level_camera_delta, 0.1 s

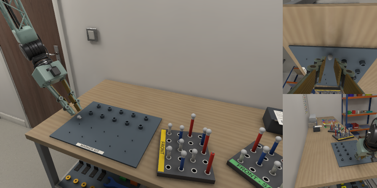R -328 486 725, 54 78 -32, 51 0 86, 28. Base. Camera 547, 0 48 87, 100 -1 0

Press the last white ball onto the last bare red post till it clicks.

R504506497500500500500 B500500500
